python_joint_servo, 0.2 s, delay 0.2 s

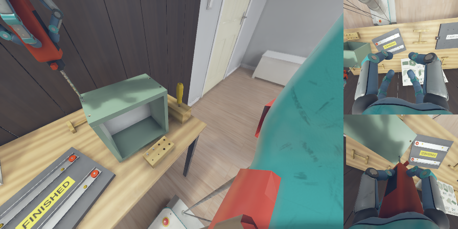R joints 83 28 -64 77 84 -94 -8, 506 -65 402, 3 3 -100, 30 95 4, 34, tips 0 -24 120, 24 0 120, 0 23 122, -24 0 121. L joints 103 85 -80 125 116 -90 12, 338 292 522, -1 0 -100, -66 75 0, 48, tips 0 31 123, 31 0 123, 0 -30 123, -30 0 123. Torso joints 644. Base. Head -46 46. Camera 129 -58 460, 49 -50 -72, -72 -70 0
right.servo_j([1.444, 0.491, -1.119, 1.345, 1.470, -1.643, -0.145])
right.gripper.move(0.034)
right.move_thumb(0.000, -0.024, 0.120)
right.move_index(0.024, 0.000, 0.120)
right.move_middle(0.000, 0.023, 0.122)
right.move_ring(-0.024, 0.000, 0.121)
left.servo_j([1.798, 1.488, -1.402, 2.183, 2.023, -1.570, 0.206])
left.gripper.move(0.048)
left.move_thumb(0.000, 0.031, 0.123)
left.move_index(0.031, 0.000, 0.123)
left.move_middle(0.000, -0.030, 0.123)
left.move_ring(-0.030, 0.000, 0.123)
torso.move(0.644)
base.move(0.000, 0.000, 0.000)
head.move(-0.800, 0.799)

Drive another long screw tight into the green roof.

right.servo_j([1.417, 0.482, -1.136, 1.330, 1.456, -1.620, -0.154])
right.gripper.move(0.019)
right.move_thumb(0.000, 0.016, 0.089)
right.move_index(-0.024, 0.000, 0.072)
right.move_middle(0.000, -0.026, 0.069)
right.move_ring(0.026, 0.000, 0.068)
left.servo_j([1.797, 1.481, -1.403, 2.172, 2.022, -1.573, 0.202])
left.move_middle(0.000, -0.031, 0.123)
left.move_ring(-0.031, 0.000, 0.123)
head.move(-0.799, 0.799)
